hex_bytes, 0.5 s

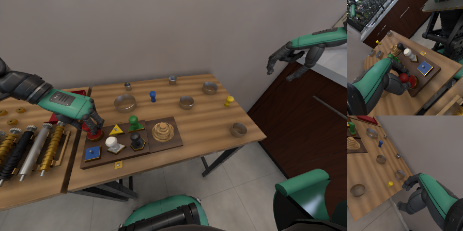R 368 190 353, 0 100 0, -72 -1 70, 41, tips 15 19 124, 24 75 125, 6 75 125, -10 40 66, -22 39 60. L -248 330 200, 0 100 0, -100 0 -1, 12, tips 14 -32 124, 24 -58 126, 6 -59 125, -11 -43 56, -22 -42 50. Base. Camera 395, 4 77 63, 100 -6 0

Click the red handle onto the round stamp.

80080080080080080091F8008008008008008008008008008008008008008008007FD801829800800800C927EC8A381A80A77681780078381680180880E800800800800800800
